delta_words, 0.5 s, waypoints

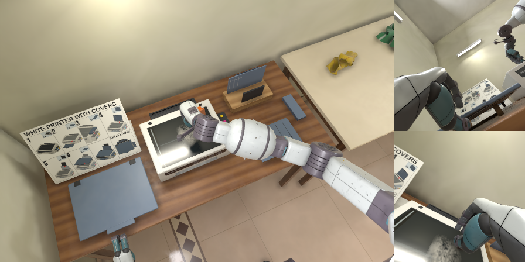R -61 1072 610, -11 97 20, -30 -23 93, 13, tips 21 41 153, 30 75 155, 6 75 154. L -328 1178 138, -37 27 89, 10 96 -24, 16, tips 21 -9 153, 29 -44 130, 7 -47 128. Base. Camera 1251, -1 89 46, 100 1 0

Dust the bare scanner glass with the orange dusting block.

R right 5 up 21 away 8 tipnear 1 ccw 14 tipright 2 open 30t500483501i500516500m500516501 L right 0 open 1t500500500i500500500m500500500 B500500500
